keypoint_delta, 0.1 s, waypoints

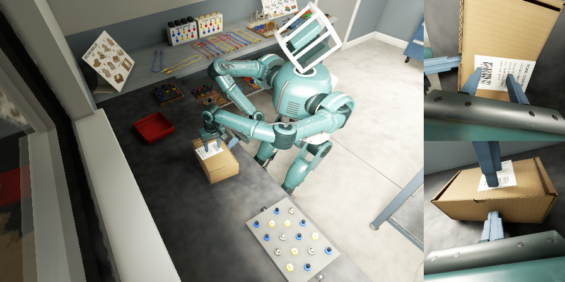R 28 891 808, -71 41 -57, -63 0 78, 0. L -49 843 771, -3 100 -1, -92 -3 -40, 51. Base. Camera 1831, -4 72 69, 100 6 0

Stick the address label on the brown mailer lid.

R499501499499499500499500500 L504508503511502505503497502 B500500500
